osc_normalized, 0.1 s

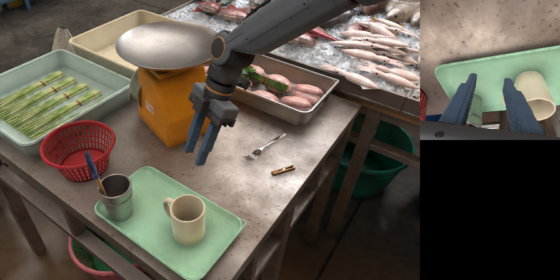R 442 497 133, -15 34 -93, -91 -41 -1, 43. Camera -222 556 752, 75 -11 -65, -14 -99 0

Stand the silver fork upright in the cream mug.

[0.038, -0.093, -0.020, -0.090, -0.040, 0.023, 0.33]
